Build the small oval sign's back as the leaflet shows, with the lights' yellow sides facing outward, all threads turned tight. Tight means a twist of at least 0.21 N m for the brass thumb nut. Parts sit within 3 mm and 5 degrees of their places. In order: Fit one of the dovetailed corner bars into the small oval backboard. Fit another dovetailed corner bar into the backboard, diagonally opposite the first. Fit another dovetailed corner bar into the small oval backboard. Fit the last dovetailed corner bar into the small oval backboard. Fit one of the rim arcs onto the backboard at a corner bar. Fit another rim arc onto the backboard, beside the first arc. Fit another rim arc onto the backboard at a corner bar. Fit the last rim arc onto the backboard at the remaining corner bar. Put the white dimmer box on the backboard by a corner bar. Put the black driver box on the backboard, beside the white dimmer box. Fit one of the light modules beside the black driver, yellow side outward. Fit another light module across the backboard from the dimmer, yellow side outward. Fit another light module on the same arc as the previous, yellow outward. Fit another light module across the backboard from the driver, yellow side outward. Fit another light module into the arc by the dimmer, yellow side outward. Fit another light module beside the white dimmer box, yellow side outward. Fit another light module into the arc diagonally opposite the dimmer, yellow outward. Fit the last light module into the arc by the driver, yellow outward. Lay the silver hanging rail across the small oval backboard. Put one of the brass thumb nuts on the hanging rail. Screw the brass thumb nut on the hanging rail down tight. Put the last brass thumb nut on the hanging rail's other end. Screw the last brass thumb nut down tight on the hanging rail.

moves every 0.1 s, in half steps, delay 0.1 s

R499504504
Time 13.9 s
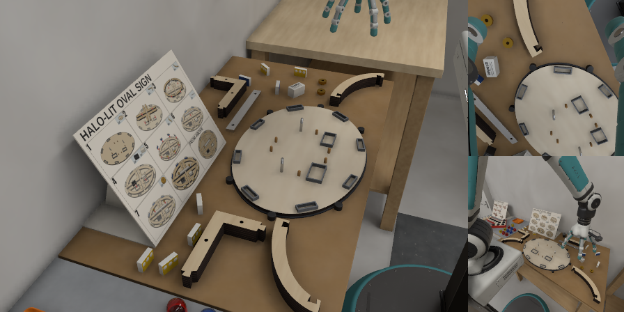C538 R585629571500600500473500404158t500410647i585472647m553573647r447573647l415472647e626503509

Ri502499499l498499499
Ri510497495l490497495
Ri519494489l481494489
Ri518494489l482494489
Ri516495489l484495489
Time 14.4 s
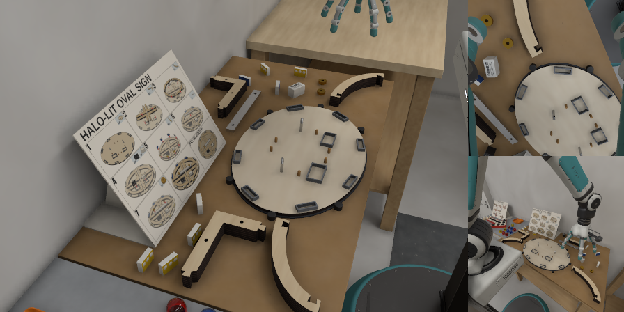C538 R585629571500600500473500404158t500410647i598468640m553573647r447573647l402468640e626503509

Ri512496491l488496491
hold
hold
R496500502
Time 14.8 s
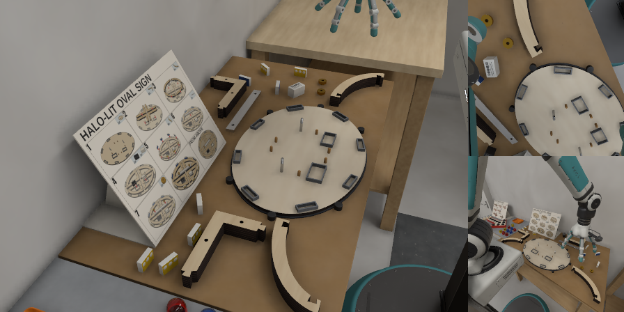C538 R585629571500600500473500404158t500410647i612463630m553573647r447573647l388463630e626503509

R485490487500498500500t500504500m498497500r502497500
R474480466500494500500t500507500m496494500r504494500
R456480441500490500500t500510500m494492500r506492500
R442490420498488499500t500510500m494492500r506492500
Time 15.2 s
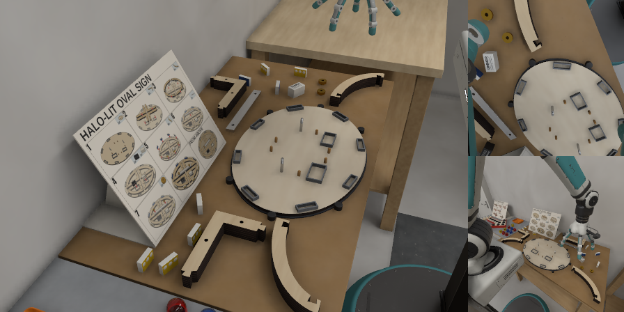C538 R581625566500600501476501403153t500416647i613463629m550568647r450568647l387463629e627501503

R432498407498486499500t500509500m494492500r506492500
R429502402497482500500t500507500m494491500r506491500
R428502400499480502500t500505500m494491500r506491500
R428502400499480502500t500505500m494491500r506491500
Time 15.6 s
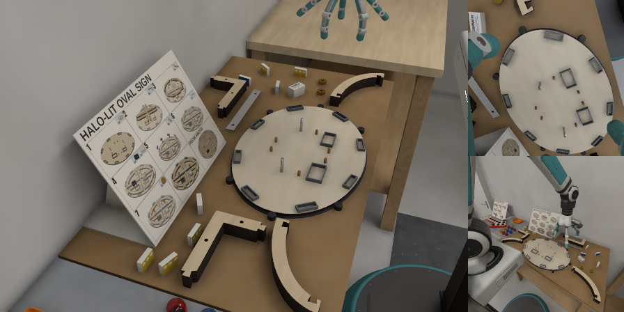C538 R567624544500600500488501401128t500427647i613463629m542558647r458558647l387463629e625500495

R428504400497478500500t500506500m493491500r507491500
R428504400497476500500t500507500m493491500r507491500
R426504399499476502500t500508500m493491500r507491500
R426502399499476502500t500508500m493491500r507491500
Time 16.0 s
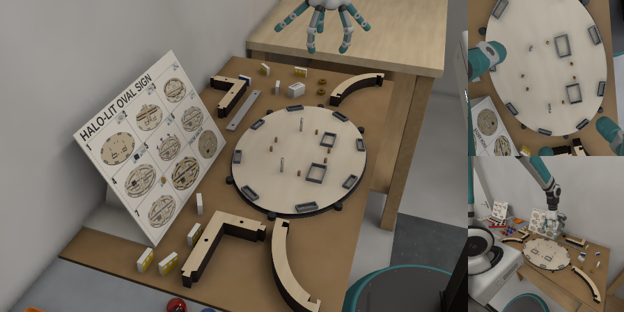C538 R552624522500600501504501400106t500434647i613463629m534547647r466547647l387463629e621500490

R426502399497474500500t500508500m493491500r507491500
R428504400497472500500t500508500m493491500r507491500
R426504399497472500500t500509500m493490500r507490500
R426502399497472500500t500510500m493490500r507490500
